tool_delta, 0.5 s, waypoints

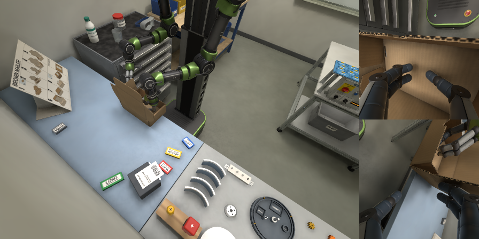R -273 797 820, 8 67 -74, 7 -74 -67, 70, tips 0 -44 145, 12 45 146, -12 42 147. L -155 833 665, -35 91 24, 72 42 -55, 26, tips 0 22 145, 12 -21 146, -12 -21 146. Base. Camera 1711, 5 82 57, 100 -7 0

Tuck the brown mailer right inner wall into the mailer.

R498552517489548460499t500500500i500500501m500500500 L506506509500502499525t500525503i500499500m500500500 B500500500
